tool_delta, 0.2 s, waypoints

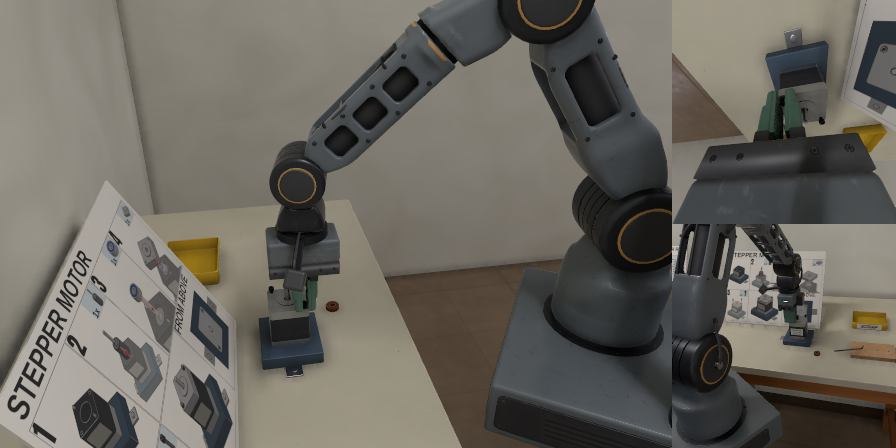R -48 458 644, 0 100 0, -99 0 -16, 7. Base. Camera 560, 0 47 88, 100 1 0

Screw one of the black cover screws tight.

R501500500500500558493 B500500500
